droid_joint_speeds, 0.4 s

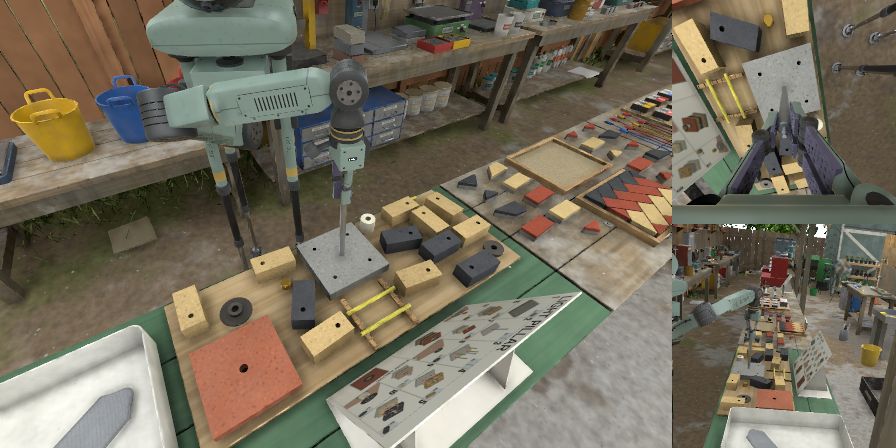R joints 20 121 -75 96 -57 99 164, 594 275 259, 0 0 -100, -99 -17 0, 14. Torso joints 618. Base. Camera 1146 185 715, -70 9 -70, 12 99 1

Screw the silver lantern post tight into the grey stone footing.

[0.00, 0.00, 0.00, -0.01, 0.01, 0.00, 0.01, 0.72, 0.000, 0.000, 0.000, 0.000]
